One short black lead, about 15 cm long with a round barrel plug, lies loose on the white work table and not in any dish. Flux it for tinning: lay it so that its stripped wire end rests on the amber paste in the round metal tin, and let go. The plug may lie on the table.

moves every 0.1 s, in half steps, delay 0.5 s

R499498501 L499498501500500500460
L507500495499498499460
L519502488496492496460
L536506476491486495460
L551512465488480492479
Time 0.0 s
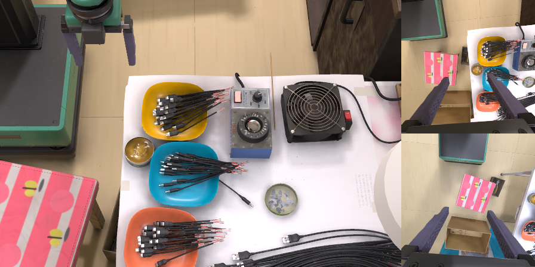C564 R381705373500600500600500501080e313657403 L462712388501600500600499502080e467655462

L566514455485476489500
L574514449484474488500
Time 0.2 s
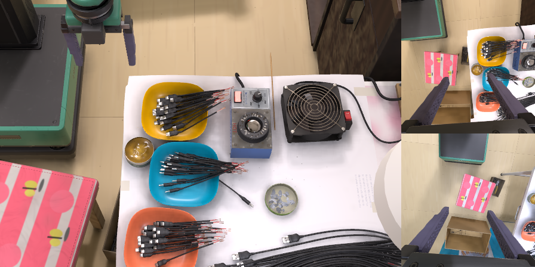C564 R381705373500600500600500501080e313657403 L463712387501600500600499502066e467655462

L577514446482472487500
L578514444482472484500
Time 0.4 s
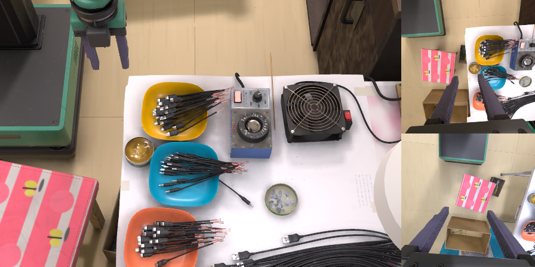C564 R381705373500600500600500501080e313657403 L467713385503600497600498507026e467656461

L580514445482472484500e493496461
L580514445481470485500
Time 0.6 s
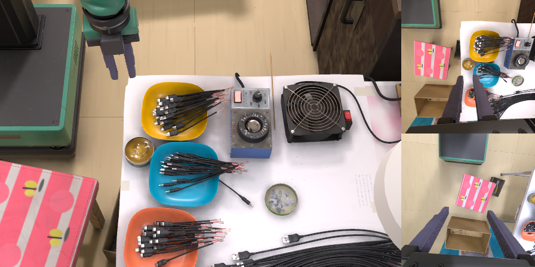C564 R381705373500600500600500501080e313657403 L474714380507599492598495517019e467657459

L580512445481470485500
L580512445481472485500
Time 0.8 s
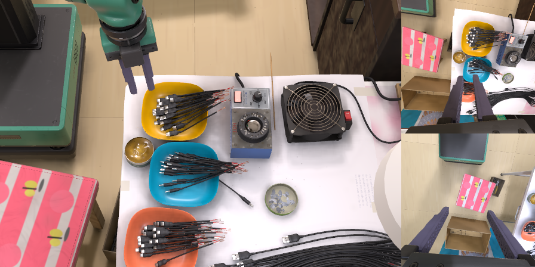C564 R381705373500600500600500501080e313657403 L483716374512598488596492527019e468658456

L578512447481472485500
L580512448481472485500
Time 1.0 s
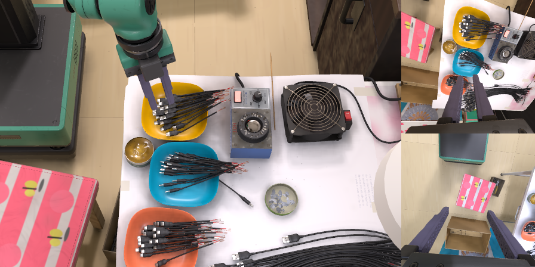C564 R381705373500600500600500501080e313657403 L494719366521596483591488541019e467657451

L574510451482474487500
L565508456484478488500
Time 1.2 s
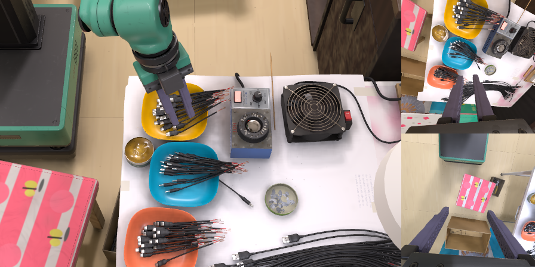C564 R381705373500600500600500501080e313657403 L500720361526594480586487549019e466657446

L548504465487482491500
L533502476490488493500
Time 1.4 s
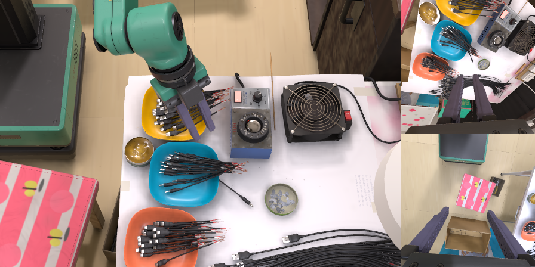C564 R381705373500600500600500501080e313657403 L509722355533592477580486559019e464658439

L518498486494494495500
hold
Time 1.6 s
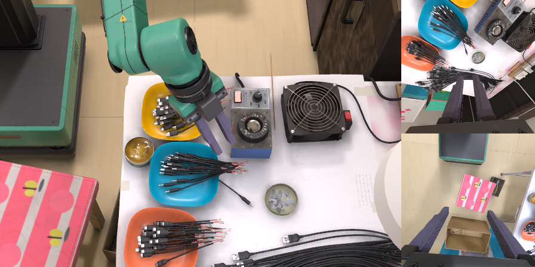C564 R381705373500600500600500501080e313657403 L518724350539589476573486567019e462661432

L499496501
hold
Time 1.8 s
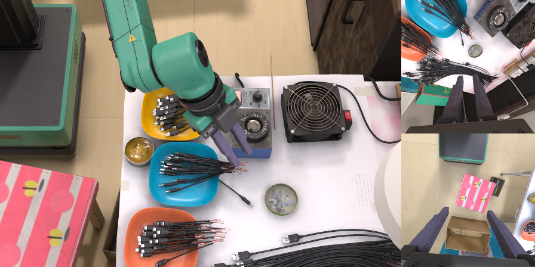C564 R381705373500600500600500501080e313657403 L524725345544586475566487574019e459665425

hold
L497498503
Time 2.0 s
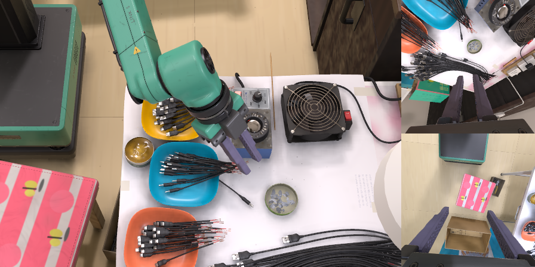C564 R381705373500600500600500501080e313657403 L526725344546585474565488575019e458667422

hold
L495496506
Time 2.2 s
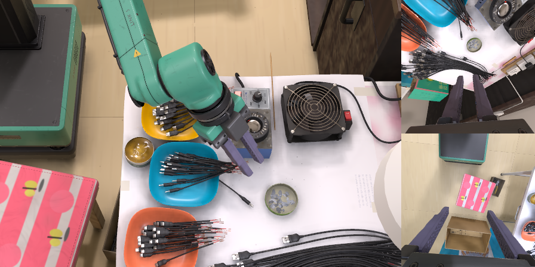C564 R381705373500600500600500501080e313657403 L526725344546585474565488575019e457667422

hold
hold
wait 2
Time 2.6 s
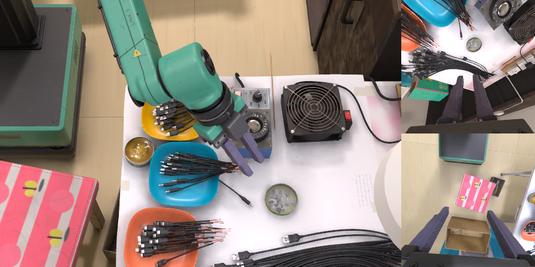C564 R381705373500600500600500501080e313657403 L526725344546585474565487575019e457667422

R497506503e501508499 L497504503e496508496
R497518503e501520499 L497516503e496520496
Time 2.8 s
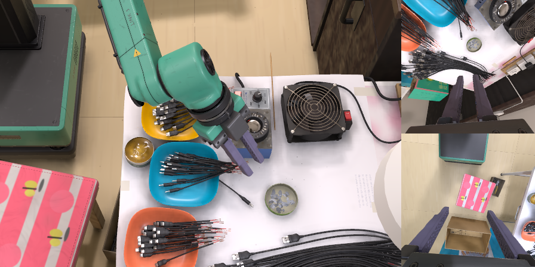C564 R381705373500600500600500501080e313657403 L526725344546585474565488575019e458667423

R497530500e503534500 L497528503e497534497
R499542501e501542499 L497540503e500544497
R499552501e500546497 L497550503e500546497
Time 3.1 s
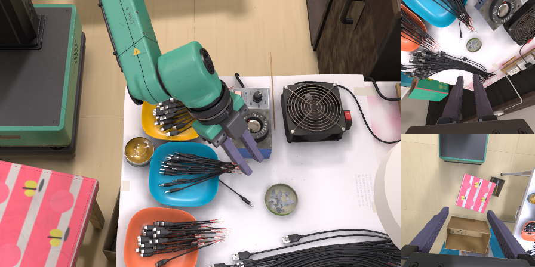C564 R381705373500600500600500501080e313657403 L526725344546585474565488575019e458667423

R499546501e500544497 L497546503e500544497
R497534503e503540500 L496534502e500540497
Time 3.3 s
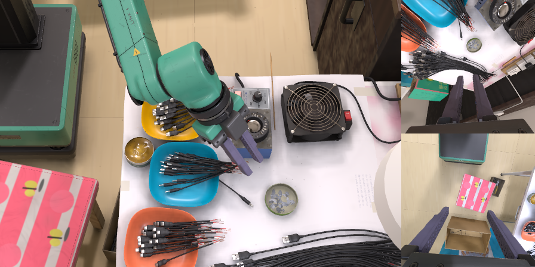C564 R380708373500600500600500502080e313659403 L526727344546585474565488575019e458668423

R497532503e503538500 L497530503e499540499
R499536501e503538500 L497534503e498542496
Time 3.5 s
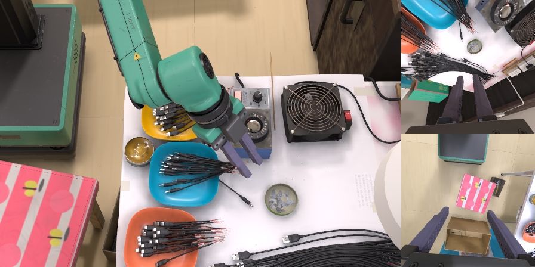C564 R380711373500600500600500501080e313663403 L526730344546585474565488575019e458673423

R499538501e503540500 L497536503e498542496
R499538501e503542500 L497536503e497542497
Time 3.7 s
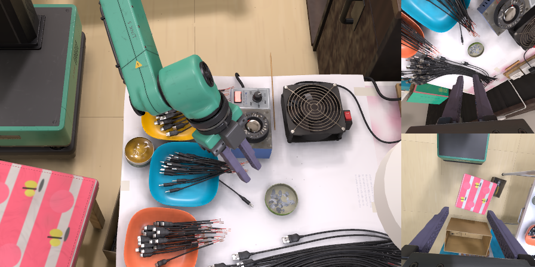C564 R381718373500600500600500501080e313668402 L526737344546585474565487575019e458678423

R499540501e501544499 L497538503e499544499
R497538503e501540499 L497536503e500544497
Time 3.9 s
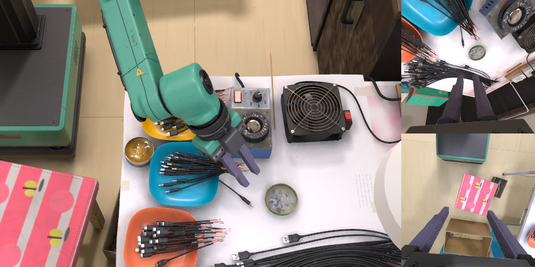C564 R380722373500600500600500501080e313672402 L526741344546585474565487575019e458682423

R497536503e501538501 L497536503e498542496
R499530501e504538501 L497528503e497542497
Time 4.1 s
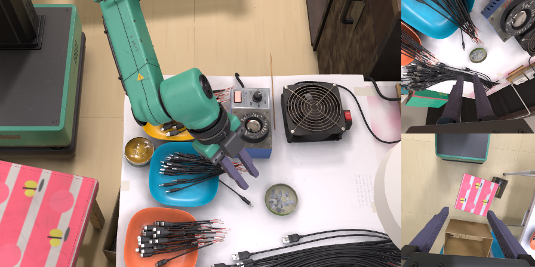C564 R381726373500600500600500501080e313677402 L526746344546585474565487575019e458686423

R499518501e504530501 L497516503e497532497
R499506501 Le500514497
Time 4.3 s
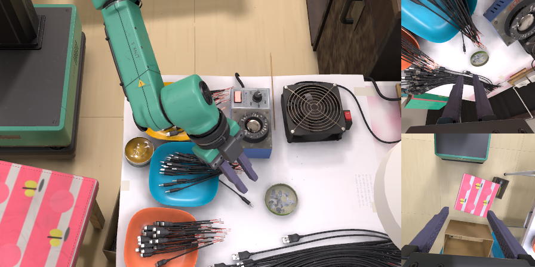C564 R381730373500600500600500501080e313682402 L526749344546585474565488575019e458691423

L497498503
hold
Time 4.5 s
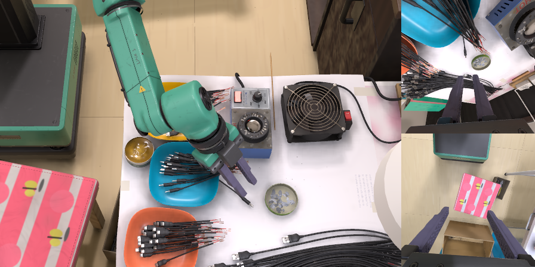C564 R380735373500600500600500501080e313686403 L526755344546585474565488575019e458695423

hold
hold
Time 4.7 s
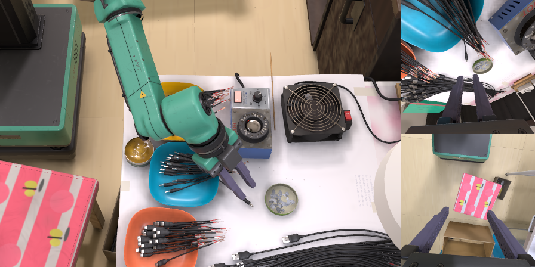C564 R380738373500600500600500501080e313689403 L526757344546585474565488575019e458699423

R499502501 L497500503
R499512501e501516499 L497510503e498518496
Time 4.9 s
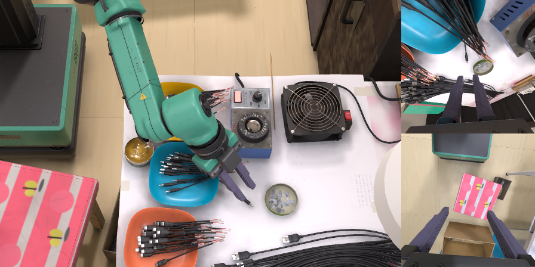C564 R380738373500600500600500501080e313689403 L526757344546585474565488575019e458699423

R499528501e501532499 L499526501e498534496
R499536501e501538499 L499536501e498542496
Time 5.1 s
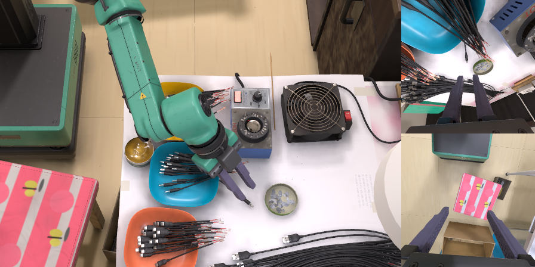C564 R381738373500600500600500501080e313689403 L526757344546585474565488575019e458699423

R499534501e501538501 L499534501e499540499
R499522501e501528501 L497522503e499530499
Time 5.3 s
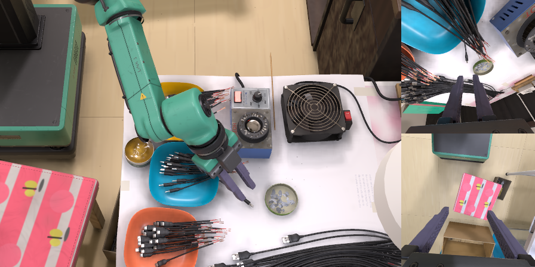C564 R381738373500600500600500501080e313689403 L526757344546585474565488575019e458699423

hold
hold
